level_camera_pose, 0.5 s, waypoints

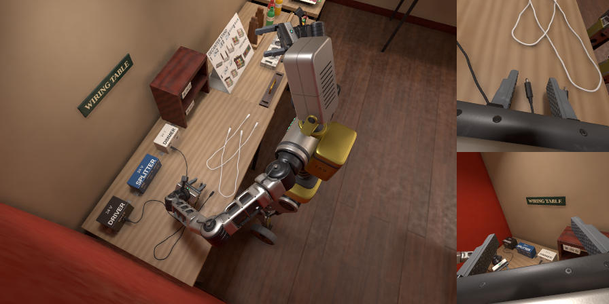R 133 641 803, -98 7 -21, -21 -2 98, 110. L -132 1185 455, 46 60 65, 82 -1 -57, 44. Base. Camera 1239, 1 88 47, 100 -1 0
R533660451402507479479498598110 L467796364546560565582499443044 B500500500

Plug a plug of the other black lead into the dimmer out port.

L467798364538560571588500453025
